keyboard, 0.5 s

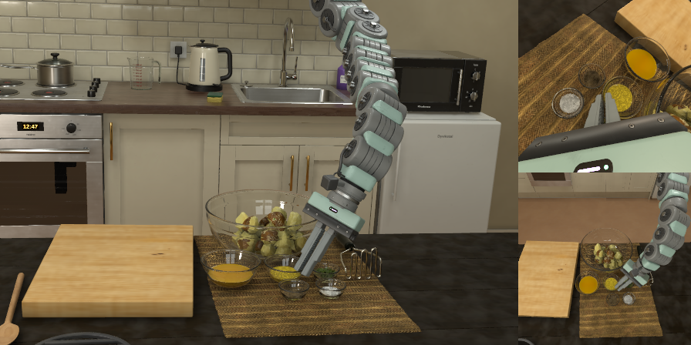R 113 581 1373, -47 85 -23, -80 -30 51, 7. Base. Camera 620, 1 27 96, 100 -4 0

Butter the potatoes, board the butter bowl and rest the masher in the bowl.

> x7
